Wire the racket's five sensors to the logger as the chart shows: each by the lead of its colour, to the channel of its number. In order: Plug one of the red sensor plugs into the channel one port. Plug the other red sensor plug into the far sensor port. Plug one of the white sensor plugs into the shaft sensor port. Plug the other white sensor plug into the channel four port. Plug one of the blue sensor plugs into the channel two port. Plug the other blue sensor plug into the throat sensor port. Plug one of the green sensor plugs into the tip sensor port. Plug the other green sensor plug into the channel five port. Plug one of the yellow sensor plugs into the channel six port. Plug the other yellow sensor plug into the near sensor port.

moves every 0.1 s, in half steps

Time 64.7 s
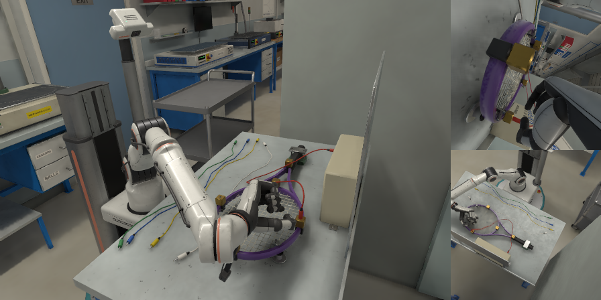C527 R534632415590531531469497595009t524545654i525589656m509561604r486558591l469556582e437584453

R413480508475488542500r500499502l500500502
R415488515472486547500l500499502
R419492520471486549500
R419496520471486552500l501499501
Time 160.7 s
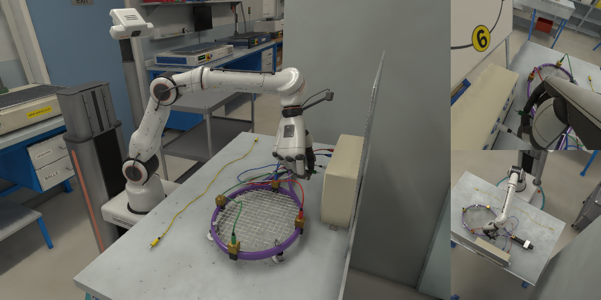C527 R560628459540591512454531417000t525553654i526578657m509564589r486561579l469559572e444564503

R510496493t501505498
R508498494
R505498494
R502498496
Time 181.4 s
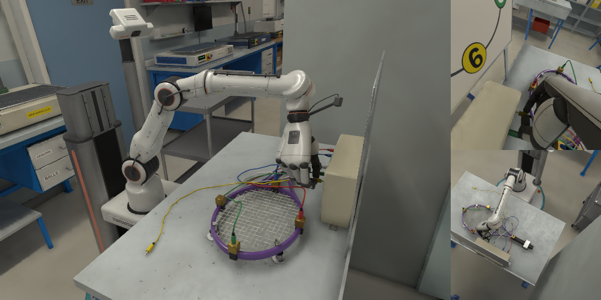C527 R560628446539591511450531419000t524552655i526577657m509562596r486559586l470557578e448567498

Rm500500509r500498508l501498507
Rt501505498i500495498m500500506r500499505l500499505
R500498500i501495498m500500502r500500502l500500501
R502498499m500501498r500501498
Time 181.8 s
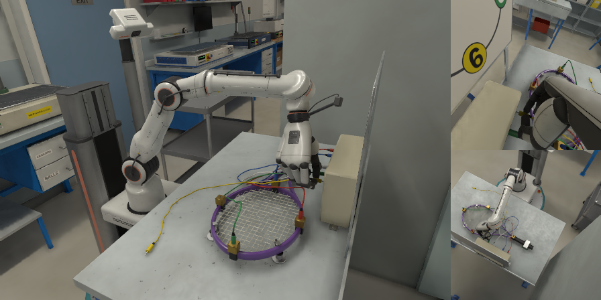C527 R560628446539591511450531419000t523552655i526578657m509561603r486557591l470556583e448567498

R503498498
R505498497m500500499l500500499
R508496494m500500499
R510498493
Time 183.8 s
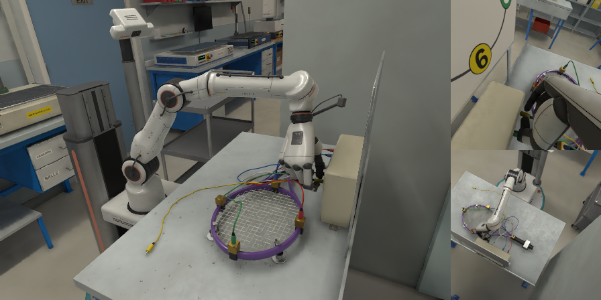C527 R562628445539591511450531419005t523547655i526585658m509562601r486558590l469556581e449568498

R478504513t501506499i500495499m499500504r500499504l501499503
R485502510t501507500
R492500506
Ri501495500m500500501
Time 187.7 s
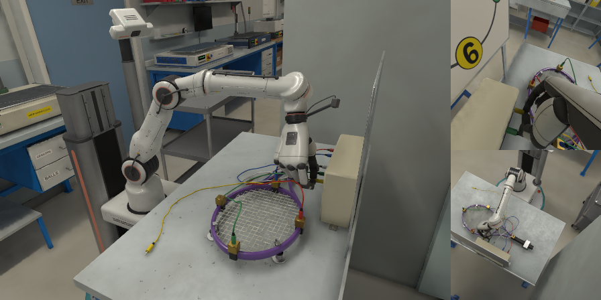C527 R559629447540591510450531419000t524556654i528577656m509564589r485561579l469559572e447566499

R517498493
R515498494
hold
hold
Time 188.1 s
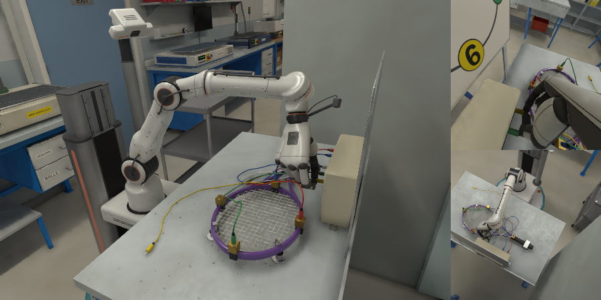C527 R560629447540591510449531420000t523556654i528577656m509564589r485561579l469559572e448567498

R516498491
hold
hold
R516500491
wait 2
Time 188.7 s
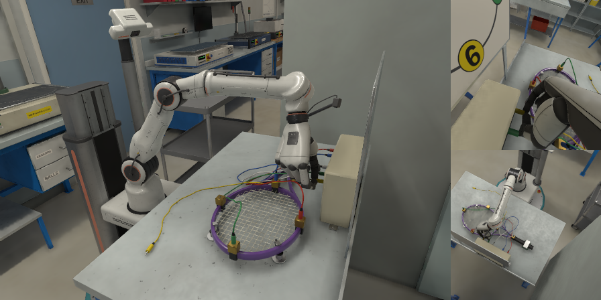C527 R560629447540591510449531420000t522556654i528577656m509564589r485561579l469559572e448567498

R503500498t504515492i501485491m500500501r500500501l500500501
R495500503t503505496i500494495m500498507r500497504l501499502
R495500503t501493499i498505499m500497511r500499507l501497507
R497498502501498502500t500490500i497511500m500500509r500498508l501497511
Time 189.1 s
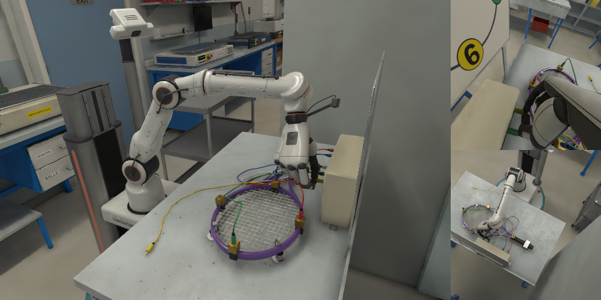C527 R560629447540591510450531419000t525554654i528578655m509562596r486559584l469558575e446566499

R496496501t500489501i498512502m499500509
R496494501t500494501i497507501r500500503l501499505
Rt500498500i498501500m500500504r500500503l501500502
R496494501r500500503
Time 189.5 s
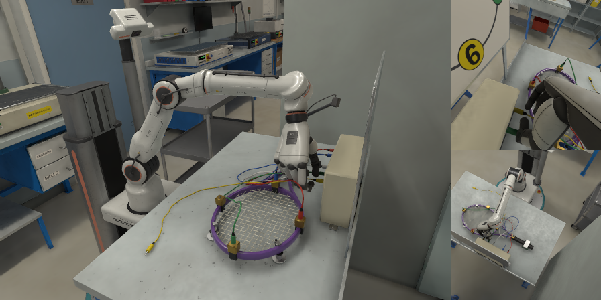C527 R559629447540591510450531419010t525544655i525589657m508562605r486558590l470555584e446566499

R493488500t500501500r500500503
R487478499r500499502
R473462497r500499502
R458450495500502500500
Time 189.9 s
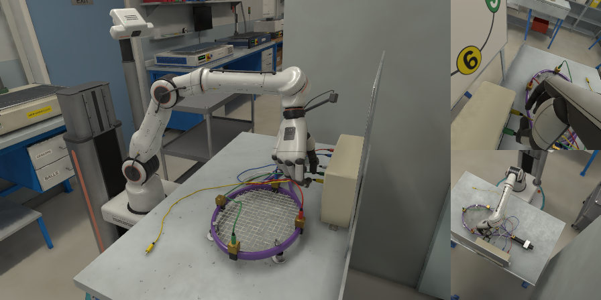C527 R556624447540591510450531419009t525545654i525588657m509562605r486557593l470556585e444564499

R437440493500506503500
R419436489500510503500
R401444484500514503500
R389456480501518504500
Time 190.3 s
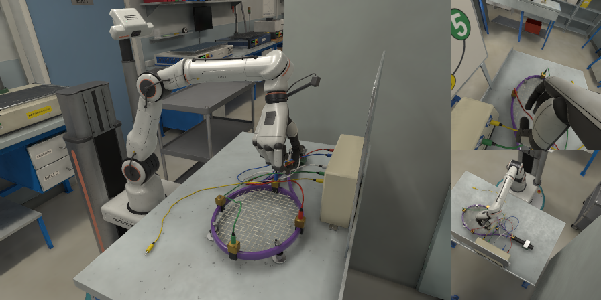C527 R540611445540591507444530423009t525545654i525588657m509562605r486557594l470556585e431559502

R383468479502520506500
R380476479500520507500
R379484480499522508500
R381490481499526508500
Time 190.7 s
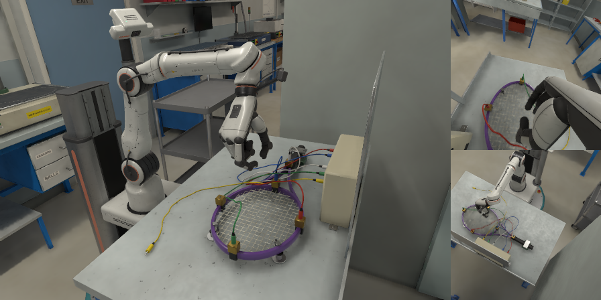C527 R514606440538593501433529432009t525545654i525588657m509562605r486557594l470556585e415555506

R381498481500528510500
R380504479498528511500
R380510479498530511500
R381516481498532511500
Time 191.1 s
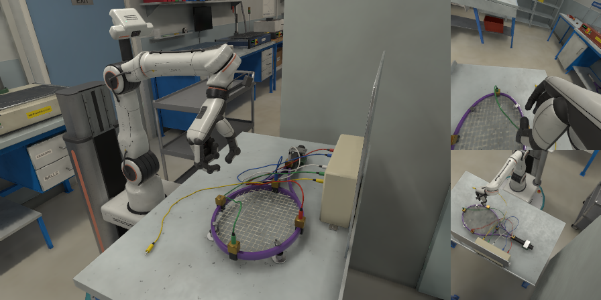C527 R488606435533594493419525447009t525545654i525588657m509562605r486557594l470556585e402554512

R384524481498534511500
R387534482496536512500
R394548481496538515500
R401564481496540515500
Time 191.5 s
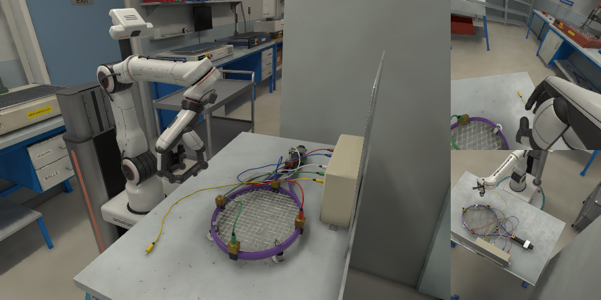C527 R466612431526595485408519466009t525545654i525588657m509562605r486557594l470556585e395555518

R411578482496540515500
R421584485494542516500
R435586487493540515500
R449586487493536515500
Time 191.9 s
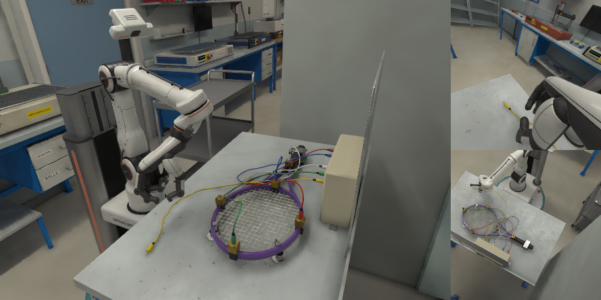C527 R447629427511596475401510495009t525545654i525588657m509562605r486557594l470556585e396555518

R462578485495532513500
R473566482496528512500
R483550483497520510500
R489538481496512505500
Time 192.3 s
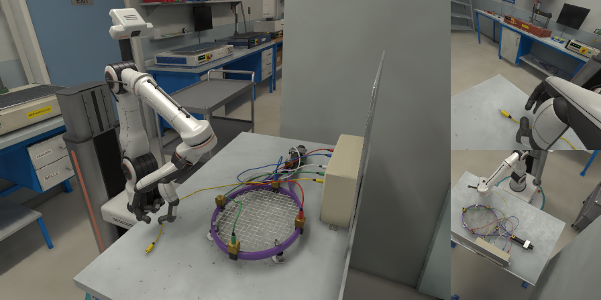C527 R439645423496596471401501517009t525545654i525588657m509562605r486557594l470556585e405554510

R495524486498506501500
R497514492
R498506497500500500500
hold
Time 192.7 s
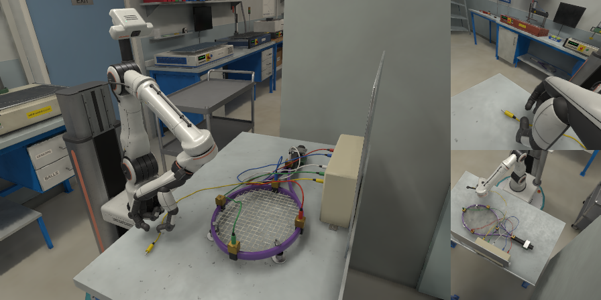C527 R437650420494595470402500521009t525545654i525588657m509562605r486557594l470556585e407554507

hold
R500498500
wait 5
R501500502
hold
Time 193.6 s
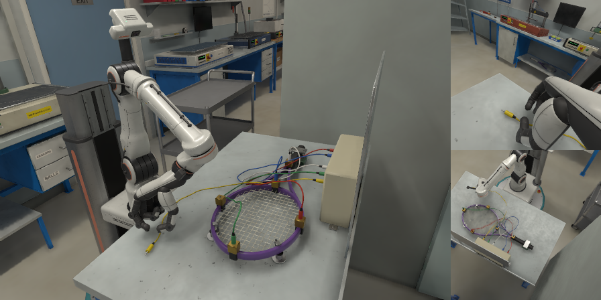C527 R438650420494595470402500521009t525545654i525588657m509562605r486557594l470556585e407554507

R500500500
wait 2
R498500494500502500500
R497502485500504500500
R496506473500508500500
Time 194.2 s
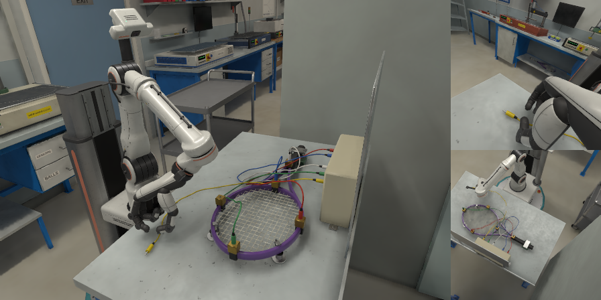C527 R438650419493595470402500522009t525545654i525588657m509562605r486557594l470556585e409554506

R496510466500510500500
R497518468500508500500
R497524475500506500500
R498526487
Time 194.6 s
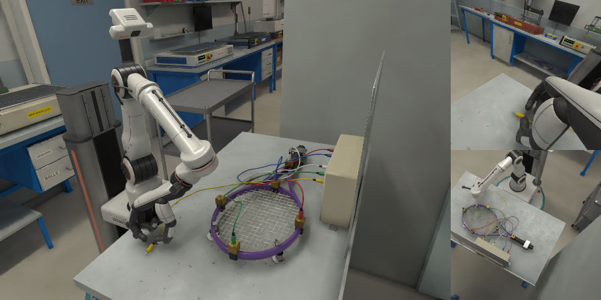C527 R437653413491595471404500528009t525545654i525588657m509562605r486557594l470556585e414555499

R498522497t500502500i500497500
R498514501t500504500i501495500
R500508500t500504500i501495500
R500504500t500503500i501495500
